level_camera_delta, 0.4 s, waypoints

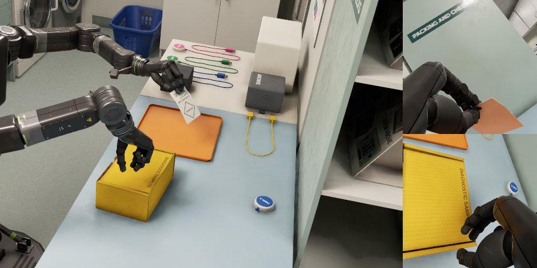R -89 828 1171, -11 99 -9, 77 14 62, 20, tips 15 30 124, 24 65 125, 6 64 126, -10 40 66, -21 39 60. L 20 786 1554, 73 56 -40, -49 83 27, 0, tips 15 -39 123, 24 -48 125, 5 -50 124, -10 -43 56, -22 -42 51. Base. Camera 1853, 6 52 85, 99 -12 0

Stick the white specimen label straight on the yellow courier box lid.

R499501496500500500501t500500500r500500500l500500500 L499499496500500500501t502487496i497508497m500505497r500500500l500500500 B500501500
